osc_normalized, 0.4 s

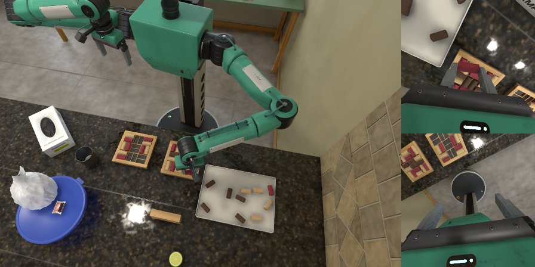R 355 -98 435, 0 0 -100, -10 -99 0, 110. L 576 290 113, 2 0 -100, 49 -87 1, 44. Base. Camera 886 453 1049, -47 -17 -87, -36 93 0

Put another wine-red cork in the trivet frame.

[0.001, -0.005, 0.000, 0.000, 0.000, 0.000, -1.00, -0.030, -0.597, -0.012, -0.004, -0.001, -0.220, 0.27, 0.000, 0.000, 0.000]
